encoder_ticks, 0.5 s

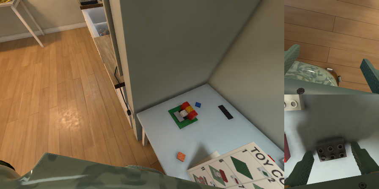R joints 81 97 -127 91 -101 43 29, 208 -608 764, -1 -1 -100, -73 -69 1, 68. L joints -37 2 -1 74 -10 -52 -21, -59 315 513, -20 30 -93, 84 55 0, 110. Torso joints 336. Base. Camera 139 12 1362, 58 10 -81, 16 -99 0
2965,3157,602,3088,903,2538,2375,68,1623,2074,2033,2887,1934,1455,1804,110,336,0,0,2048

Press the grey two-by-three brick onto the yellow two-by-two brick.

2960,3142,589,3076,920,2515,2380,68,1623,2074,2033,2887,1934,1455,1804,110,336,0,0,2048
